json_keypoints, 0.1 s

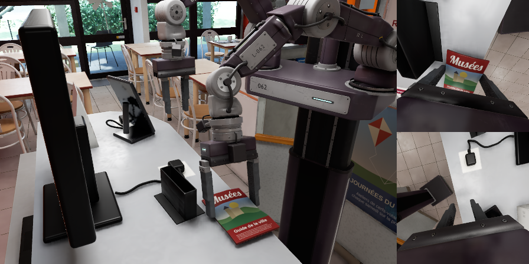R 450 -214 122, 3 8 -100, 94 -34 0, 43. L 574 103 13, 18 30 -94, -94 34 -7, 99. Camera 1001 427 434, -64 -64 -42, -71 71 -1
{"right": {"points": [446.3, -223.5, 241.6, 420.4, -203.4, 122.0, 479.6, -225.0, 122.1]}, "left": {"points": [552.3, 67.3, 125.7, 518.1, 123.6, 9.2, 629.1, 82.7, 17.2]}}

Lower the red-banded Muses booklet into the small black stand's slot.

{"right": {"points": [446.5, -223.4, 241.6, 420.8, -203.4, 122.0, 479.5, -224.8, 122.1]}, "left": {"points": [552.3, 67.3, 130.8, 518.8, 123.1, 14.1, 629.0, 82.7, 22.4]}}
